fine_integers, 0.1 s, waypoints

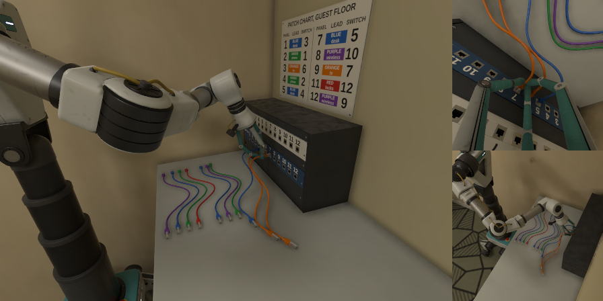R 694 -16 920, 41 6 -91, -15 99 0, 0, tips 0 -13 198, 3 0 199, -3 2 199. Base. Camera 395 -685 1262, 22 89 -40, 96 -27 -6
69382,-1574,92010,-2067,27088,478,0,0,-1259,19811,283,-4,19897,-314,159,19889,0,0,0

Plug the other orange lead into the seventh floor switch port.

70994,-1589,92331,-2016,26977,489,7319,0,2453,17985,-4617,-2614,16409,4462,-2553,16498,11,58,3
